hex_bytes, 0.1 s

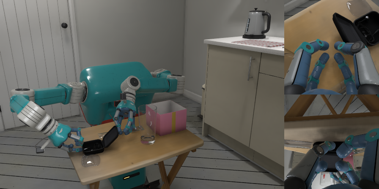R -242 486 821, 61 76 23, 25 -46 85, 6, tips 0 0 123, 19 0 91, 0 19 91, -19 0 91. L -84 451 892, -12 64 -76, -77 -54 -33, 18, tips 0 16 123, 16 0 123, 0 -16 123, -16 0 123. Camera 503, -1 32 95, 100 2 0

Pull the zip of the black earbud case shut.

800800800800800800F5A80080080080080080080080080080080080081282F7FB800800800DB8800800800800800800800800800800800800
